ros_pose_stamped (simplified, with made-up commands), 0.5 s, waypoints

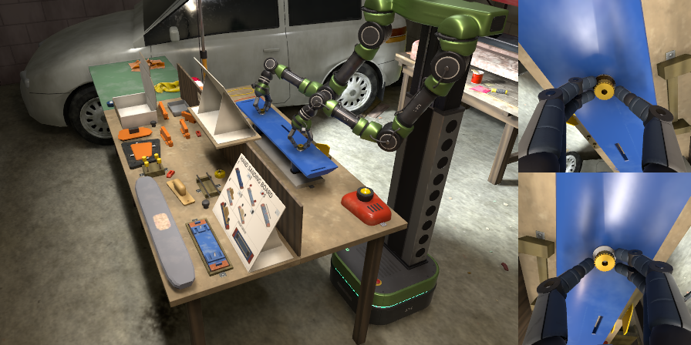R 438 -639 139, 0 0 -100, -94 -34 0, 28, tips 0 -23 145, 12 22 147, -12 22 146. L 441 -207 140, 0 0 -100, 89 -46 0, 25, tips 0 22 144, 12 -20 147, -12 -21 146. Base. Camera 1340 1360 1154, -34 -77 -54, -91 41 -1
right_pose: {position: {x: 0.4383, y: -0.6387, z: 0.1387}, orientation: {x: -0.817, y: 0.576, z: 0.002, w: 0.001}}
right_gripper: {position: 0.0277}
right_thumb: {thumb_x: 0.0000, thumb_y: -0.0229, thumb_z: 0.1454}
right_index: {index_x: 0.0115, index_y: 0.0221, index_z: 0.1470}
right_middle: {middle_x: -0.0115, middle_y: 0.0217, middle_z: 0.1463}
left_pose: {position: {x: 0.4412, y: -0.2066, z: 0.1397}, orientation: {x: 0.855, y: 0.519, z: -0.001, w: 0.000}}
left_gripper: {position: 0.0253}
left_thumb: {thumb_x: 0.0000, thumb_y: 0.0219, thumb_z: 0.1442}
left_index: {index_x: 0.0115, index_y: -0.0197, index_z: 0.1466}
left_middle: {middle_x: -0.0115, middle_y: -0.0213, middle_z: 0.1465}
base: {forward: 0.0000, left: 0.0000, turn_left: 0.000}

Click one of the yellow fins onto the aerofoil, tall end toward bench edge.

right_pose: {position: {x: 0.4384, y: -0.6403, z: 0.1792}, orientation: {x: -0.815, y: 0.580, z: 0.002, w: 0.001}}
right_gripper: {position: 0.0290}
right_thumb: {thumb_x: 0.0000, thumb_y: -0.0239, thumb_z: 0.1454}
right_index: {index_x: 0.0115, index_y: 0.0223, index_z: 0.1469}
right_middle: {middle_x: -0.0115, middle_y: 0.0221, middle_z: 0.1463}
left_pose: {position: {x: 0.4414, y: -0.2063, z: 0.1793}, orientation: {x: 0.855, y: 0.519, z: -0.001, w: 0.000}}
left_gripper: {position: 0.0278}
left_thumb: {thumb_x: 0.0000, thumb_y: 0.0228, thumb_z: 0.1452}
left_index: {index_x: 0.0115, index_y: -0.0217, index_z: 0.1466}
left_middle: {middle_x: -0.0115, middle_y: -0.0223, middle_z: 0.1465}
base: {forward: 0.0001, left: 0.0000, turn_left: 0.000}
